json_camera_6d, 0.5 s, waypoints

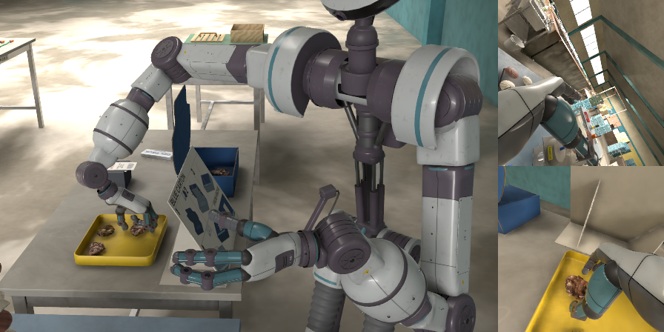R -364 201 1894, -1 80 60, 99 9 -10, 45, tips 22 14 152, 22 103 151, 9 54 92. L -81 122 974, -94 -22 26, 33 -45 83, 119, tips 21 13 152, 30 -130 154, 6 -130 154. Base. Camera 942, -1 -92 -39
{"right": {"position": [-0.364, 0.201, 1.894], "rotation": [0.137, -0.596, 0.791, 0.991, 0.090, -0.104], "gripper": 0.045, "thumb": [0.022, 0.014, 0.152], "index": [0.022, 0.103, 0.151], "middle": [0.009, 0.054, 0.092]}, "left": {"position": [-0.081, 0.122, 0.974], "rotation": [0.065, -0.869, -0.491, 0.333, -0.445, 0.831], "gripper": 0.119, "thumb": [0.021, 0.013, 0.152], "index": [0.030, -0.130, 0.154], "middle": [0.006, -0.130, 0.154]}, "base": [0.000, 0.000, 0.000]}

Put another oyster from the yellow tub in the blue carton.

{"right": {"position": [-0.365, 0.214, 1.905], "rotation": [0.140, -0.596, 0.790, 0.990, 0.101, -0.099], "gripper": 0.015, "thumb": [0.024, 0.029, 0.133], "index": [0.024, 0.093, 0.139], "middle": [0.009, 0.055, 0.092]}, "left": {"position": [-0.082, 0.122, 0.974], "rotation": [0.064, -0.869, -0.491, 0.333, -0.445, 0.832], "gripper": 0.119, "thumb": [0.021, 0.013, 0.152], "index": [0.030, -0.130, 0.154], "middle": [0.006, -0.130, 0.154]}, "base": [0.000, 0.000, 0.000]}
